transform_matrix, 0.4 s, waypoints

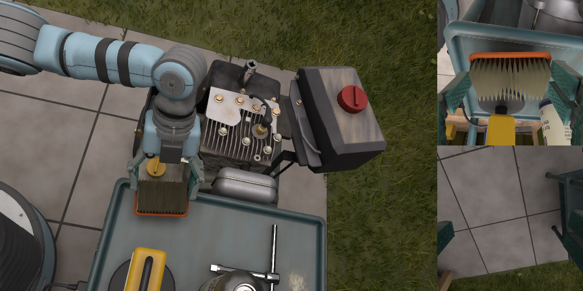R 454 -212 718, 0 0 -100, 0 100 0, 120. L 466 288 717, 14 -37 -92, 93 37 -1, 89. Camera 513 90 1329, 2 46 -89, 91 36 21
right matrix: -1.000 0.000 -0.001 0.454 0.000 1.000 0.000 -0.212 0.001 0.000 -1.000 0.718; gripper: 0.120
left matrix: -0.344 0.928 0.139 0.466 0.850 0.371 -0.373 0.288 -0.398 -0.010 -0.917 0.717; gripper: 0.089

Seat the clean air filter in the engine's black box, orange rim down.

right matrix: -1.000 0.000 0.000 0.454 0.000 1.000 0.000 -0.212 0.000 0.000 -1.000 0.719
left matrix: -0.734 0.661 0.154 0.422 0.620 0.745 -0.245 0.349 -0.277 -0.084 -0.957 0.713; gripper: 0.087
